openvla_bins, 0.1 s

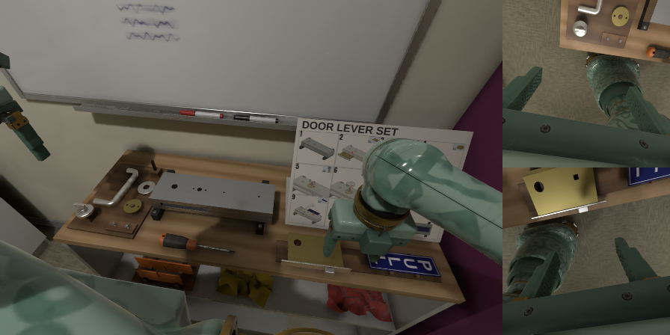R 184 156 428, 0 73 68, 99 8 -8, 73. L -448 -37 438, -1 72 69, 97 16 -16, 110. Base. Camera 584, 1 -72 -69

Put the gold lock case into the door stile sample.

128 137 142 128 127 127 118 136 130 136 128 137 137 255 128 128 128
